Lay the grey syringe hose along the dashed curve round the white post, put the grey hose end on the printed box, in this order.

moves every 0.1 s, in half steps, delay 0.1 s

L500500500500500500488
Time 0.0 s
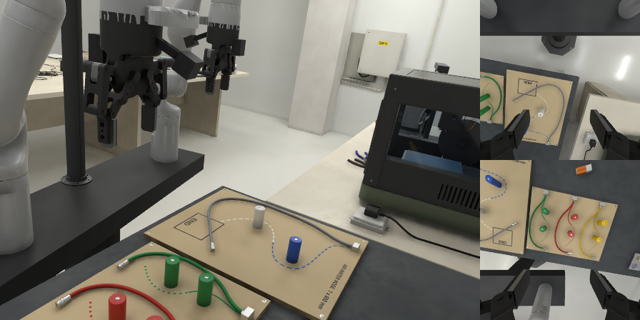C520 R466542375500600500466500406086e425461442 L490542483500600500534500594085e459459556

L519518496
L549548489500504500478
L569572486
L569574486500504500475
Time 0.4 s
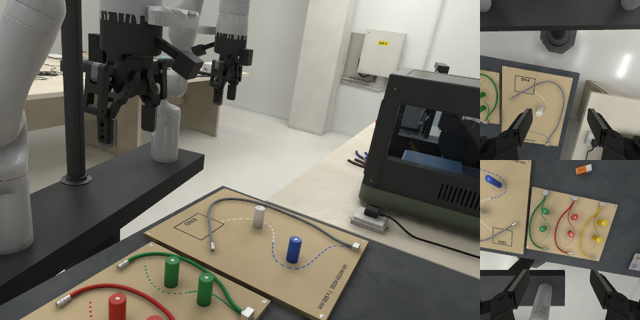C520 R466542375500600500466500406085e425461442 L499551481500600501536499593066e465461551

L567574486
L562580487500504500491
L558582488499504498500
L553582488497504500492
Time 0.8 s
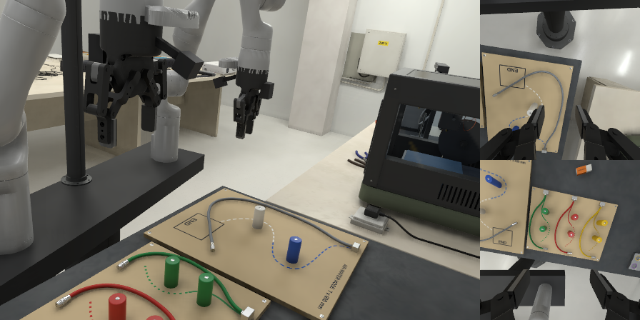C520 R466542375500600500466500406085e424461442 L513569478500600501539499592046e474467543

L550578491497504500500e535530467
L546578491499504498494
L537574490
L534572492
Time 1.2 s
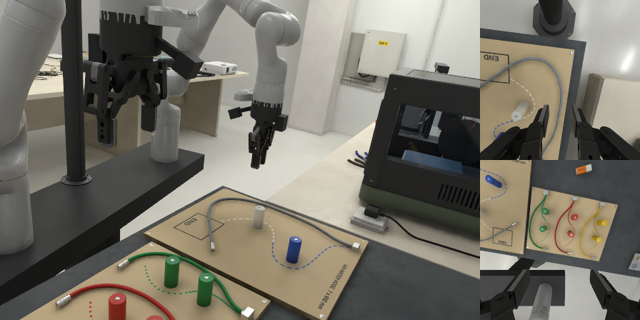C520 R466542375500600500466500406085e424461442 L523586476500600501541500591034e483474536

L524550495
L508522497
L500500497499502498500
hold
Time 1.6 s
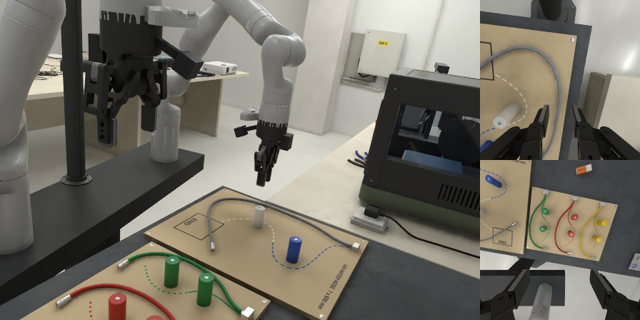C520 R466542375500600500466500406085e424461442 L526593476500600500541500591034e486478533

hold
hold
L500534500500498500490
L500566500500494500500
L500578503
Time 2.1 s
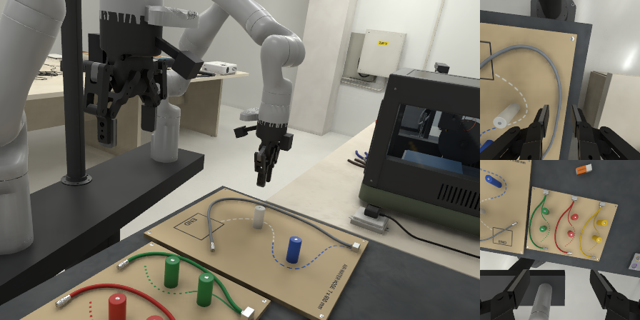C520 R466542375500600500466500406085e425461442 L526598475500600500541500591034e488480531

L500558500
L500534500
hold
hold
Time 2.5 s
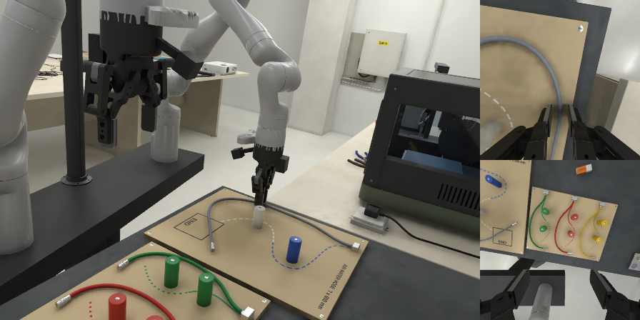C520 R466542375500600500466500406085e425461442 L526609476500600500540500592024e490483529

L500500500500500500476
hold
hold
hold
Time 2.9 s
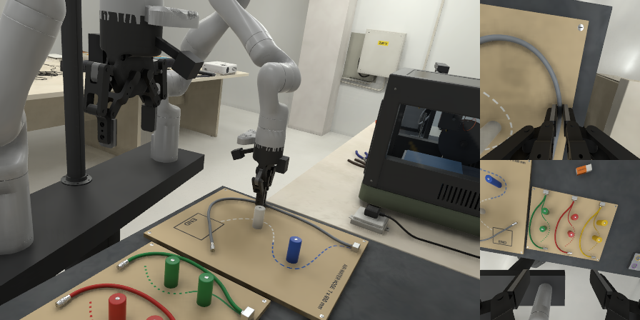C520 R466542375500600500466500406085e425461442 L526608476500600500540500592006e490483529

hold
hold
L510494476500504500500
L519486451499510498500
L526488437499512496500e502530466
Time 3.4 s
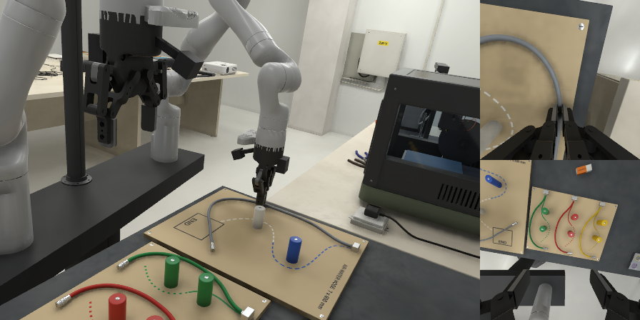C520 R466542375500600500466500406085e424461442 L527607472500600500542500591006e491485527

L529496434497510492500e500532463
L529500424496512491500e502536462
L527496416492514489500e500536463
L520492406492518489500
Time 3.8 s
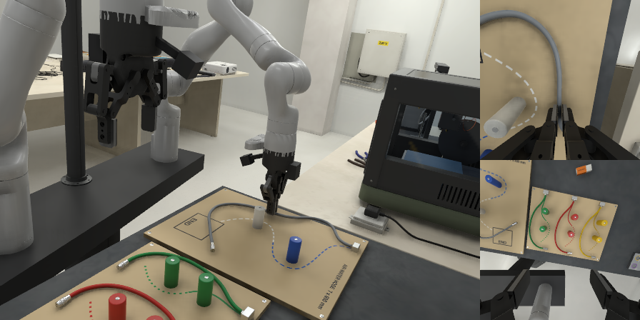C520 R466542375500600500466500406085e424461442 L533606456506600497550500587006e491493518

L518486403492524489500
L507472401492526489500
L496460406491524487500
L488452405489524488500
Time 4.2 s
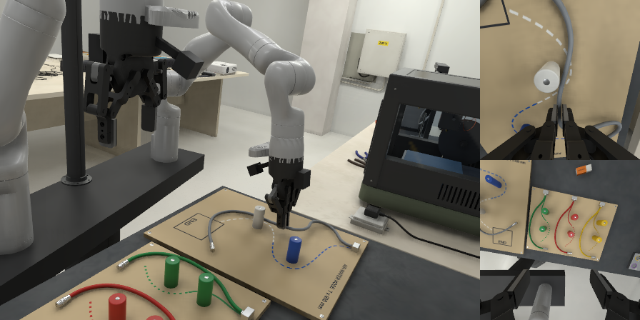C520 R466542375500600500466500406085e424461442 L536601435512599490564500577006e490502510

L486454406489522488500
L485470405489518488500
L480490401487516489500
L477512408487514489500
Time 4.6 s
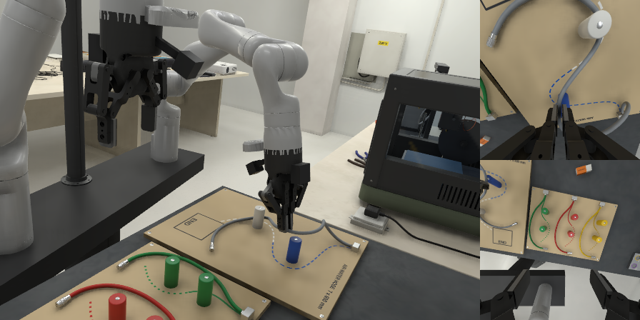C520 R466542375500600500466500406085e424461442 L532593414518596480576500566006e486512501

L475528422489510491500
L479546461491506494500
L484556502
L492546530
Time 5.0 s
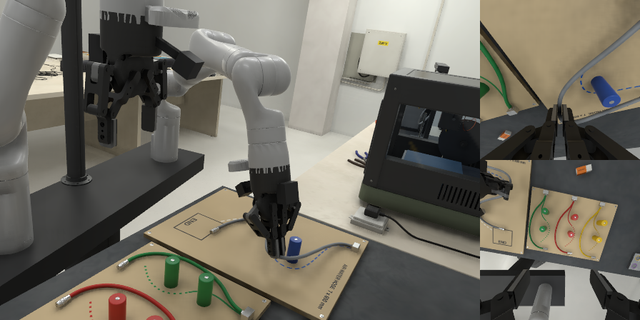C520 R466542375500600500466500406085e425461442 L527601402522594473580499561006e483516498

L492532540499502498511
L498516531500500500500e495466516
hold
L500500503
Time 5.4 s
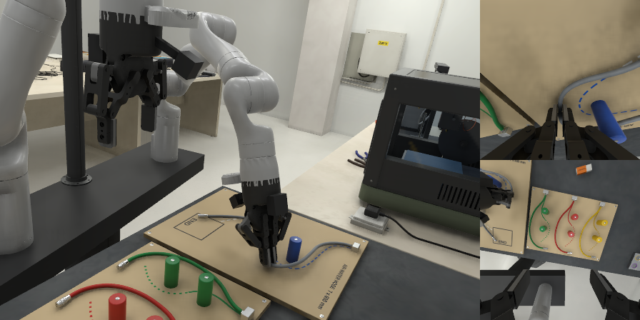C520 R466542375500600500466500406085e425461442 L526607408522593471580500560006e482509501

hold
hold
hold
L501500502
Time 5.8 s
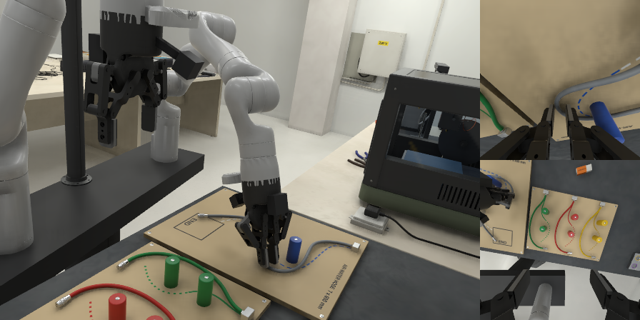C520 R466542375500600500466500406085e425461442 L526607408522593471580500560017e482508501

hold
hold
L500500500
hold
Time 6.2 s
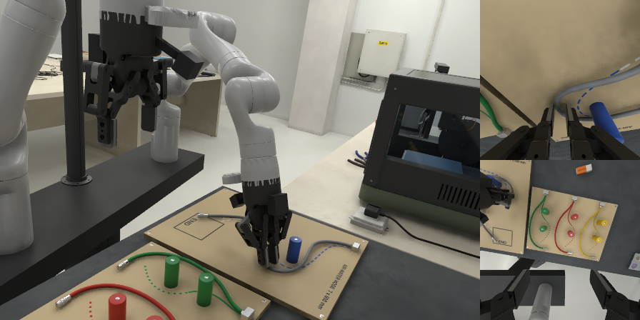C520 R466542375500600500466500406085e425461442 L526607409522593472580500560017e482508501

L498492501
L495462504500496500500
L488432511501490502503
L471432528506474505500e460464507
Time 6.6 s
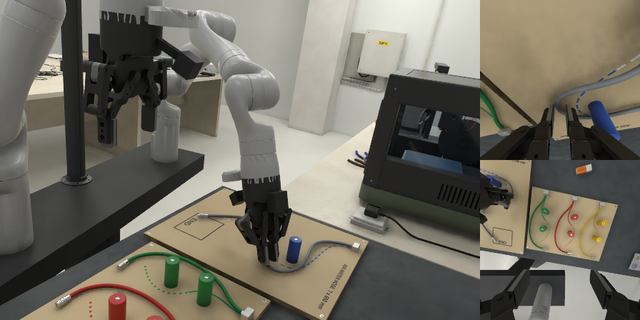C520 R466542375500600500466500406085e425461442 L525602409522593472578500562017e480504503

L453458551511460509507e448466501
L439482562512454513500e447468502
L439488569511450515510e451466508
L433498578510448517500e461466514
